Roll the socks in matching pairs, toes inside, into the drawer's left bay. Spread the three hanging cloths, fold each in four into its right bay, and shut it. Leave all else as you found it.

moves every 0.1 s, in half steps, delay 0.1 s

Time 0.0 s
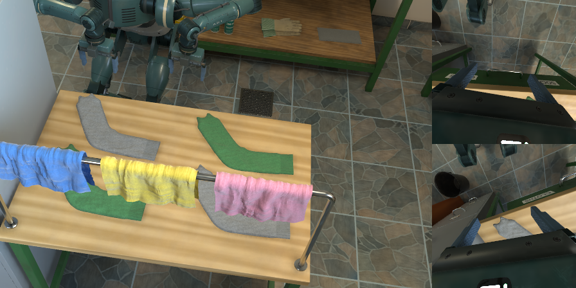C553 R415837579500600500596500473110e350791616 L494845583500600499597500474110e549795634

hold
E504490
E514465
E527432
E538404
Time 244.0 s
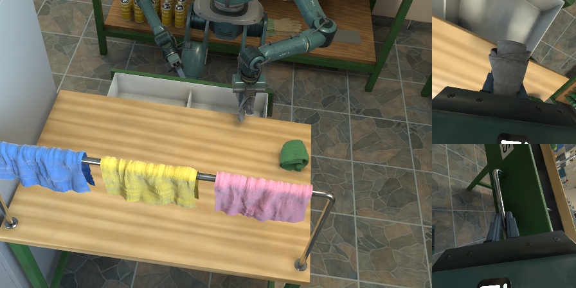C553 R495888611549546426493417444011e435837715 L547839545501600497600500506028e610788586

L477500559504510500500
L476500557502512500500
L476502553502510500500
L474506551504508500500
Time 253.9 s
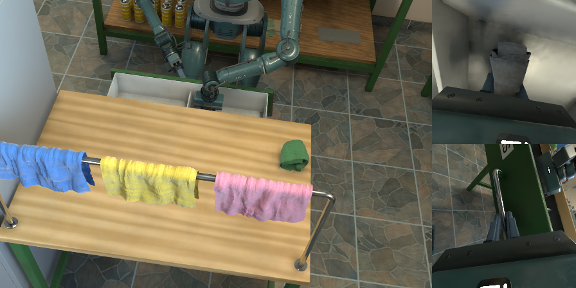C553 R495888611549546426493417444011e435836714 L516895574501600504599500489028e585818592

hold
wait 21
L498500500
L496502500
L494504501498500502500
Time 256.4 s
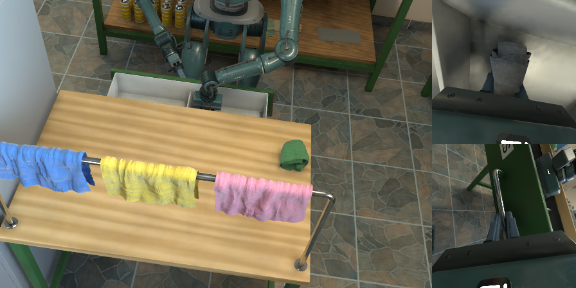C553 R495888611549546426493417444011e435836714 L516896574501600504599500489028e584818592

L492506501
L494504501
L494502501
L498502500
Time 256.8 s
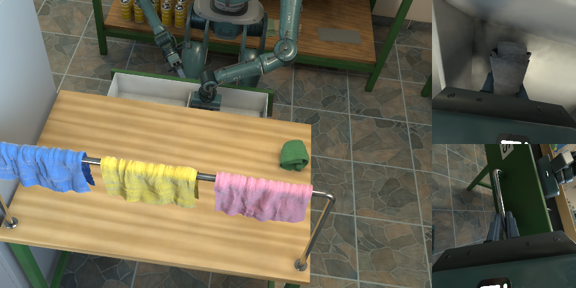C553 R495888611549546426493417444011e435836714 L514896574500600503599501489028e583819592

hold
hold
L500502500500500500509
hold
L502502500
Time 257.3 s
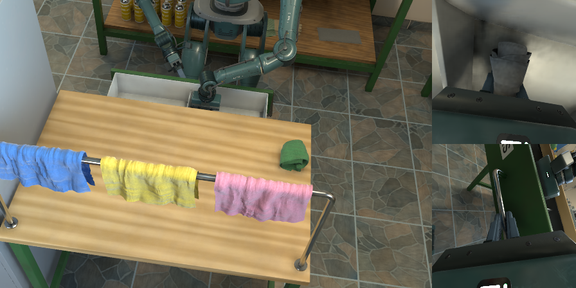C553 R495888611549546426493417444011e435836714 L514896574500600503599501489032e583819592

hold
L502500500500500500507
hold
L500500500500500500508
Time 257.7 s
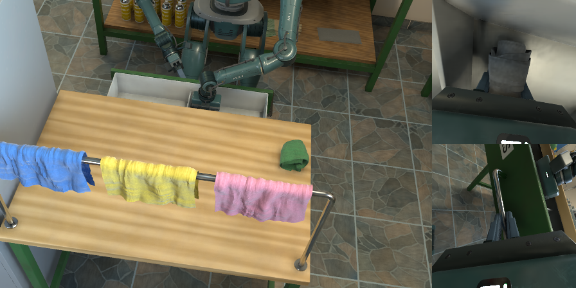C553 R495888611549546426493417444011e435836714 L514897574500600503599501489044e583819592

hold
L502500500500500500507
hold
L502498500500500500508
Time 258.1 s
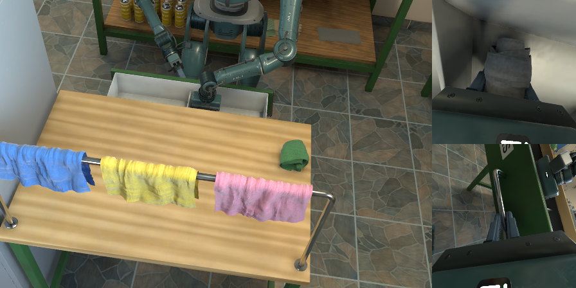C553 R495888611549546426493417444011e435836714 L514897574500600503599500489059e583819592

Le500492496
L500498500500500500507
L500500500
L502502502500500500508
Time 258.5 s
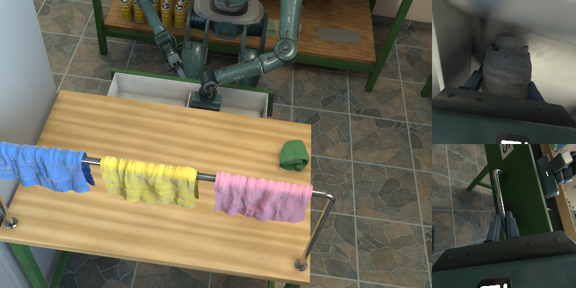C553 R495888611549546426493417444011e435836714 L515896574500600503599501489075e583818592

hold
L502500500
hold
hold
L500498500
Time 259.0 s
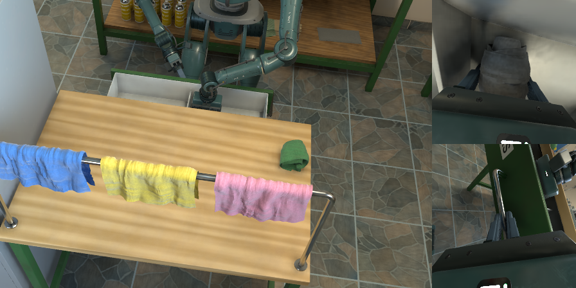C553 R495888611549546426493417444011e435836714 L515897574500600503599501489083e583818592

L500492500
L500484502
L500472502
L500460500500500500503
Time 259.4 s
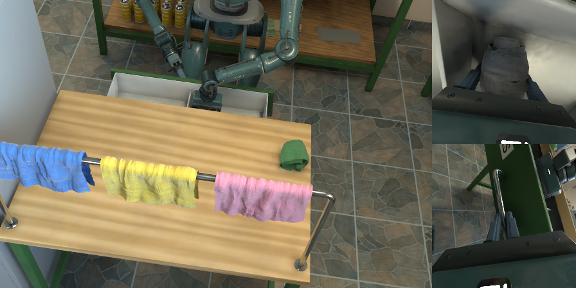C553 R495888611549546426493417444011e435836714 L515895574500600503599501489083e584818592

L500452498
L500450500500500498500
L500450502
L500448502
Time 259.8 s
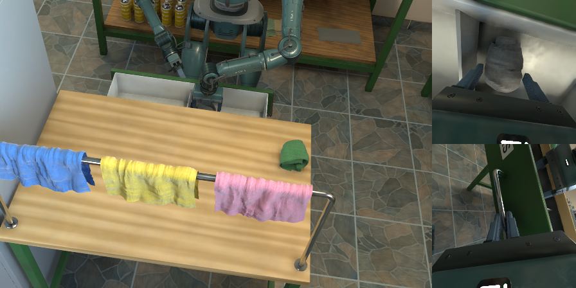C553 R495888611549546426493417444011e435836714 L515885574500600503599500489086e586814590

L500450500
L500454500502500500503e503474490
L500468500
L500478498
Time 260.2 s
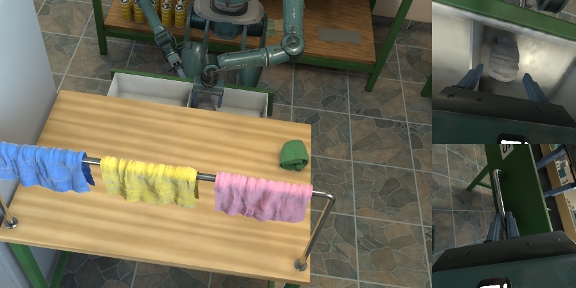C553 R495888611549546426493417444011e435836714 L515875574500600504599500489089e587809588

L500488500
hold
hold
hold
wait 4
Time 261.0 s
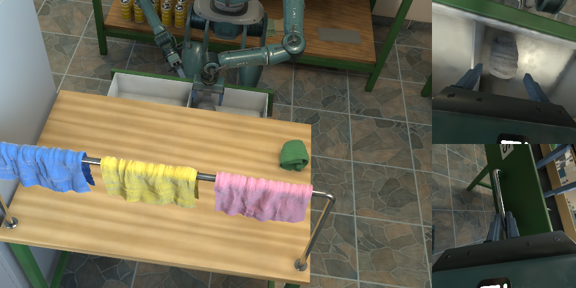C553 R495888611549546426493417444011e435836714 L515873574500600504599500489089e587807587

L498502502
hold
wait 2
L502488500
L506472499498500500504
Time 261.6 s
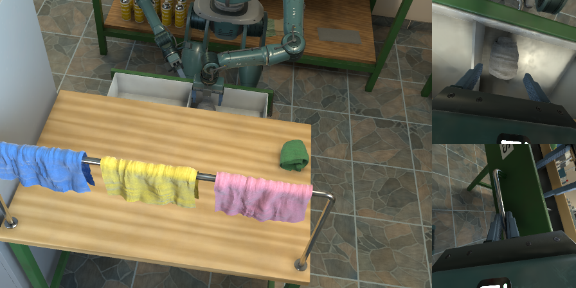C553 R495888611549546426493417444011e435836714 L515873574500600504599500489089e587807587

L514448496
L522432495496500498505
L528426495
L530428497496500500503
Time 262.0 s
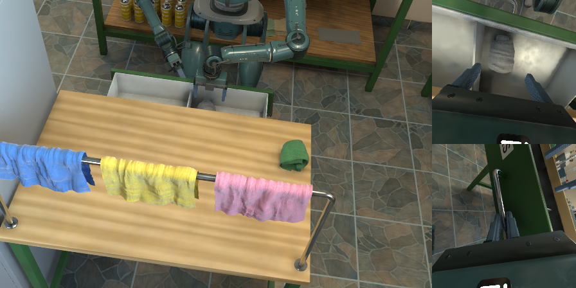C553 R495888611549546426493417444011e435836714 L517863574500600502599500489096e591803586

L534438494496500500500e538466496
L537450492e538466498
L543460485496500500500
L546464479494500501504
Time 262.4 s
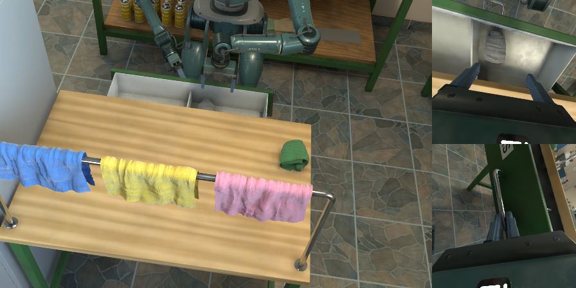C553 R495888611549546426493417444011e435836714 L524850573500600499599500489099e598796585

L553466472494500499500
L556468463494500499500
L561470457494500501500
L565474450494500501503
